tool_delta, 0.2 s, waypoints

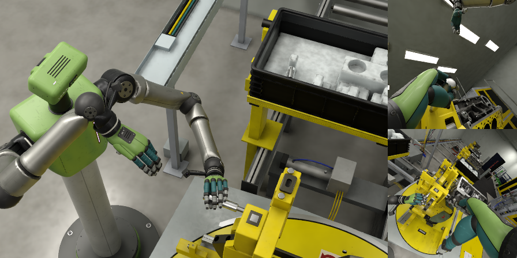R -173 1212 779, 0 100 0, 92 0 -39, 96, tips 15 -12 123, 21 106 124, 4 106 125, -13 107 122, -28 104 102. L 29 1551 805, 2 8 -100, 3 100 8, 0, tips 17 -50 119, 28 -58 126, 5 -51 124, -14 -61 125, -29 -70 110. Camera 2678, -2 81 58, 100 2 0

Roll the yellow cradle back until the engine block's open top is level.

R501501500500500500500 L502520497501499499500t501486493i492522492m500505498r502514495l502503500
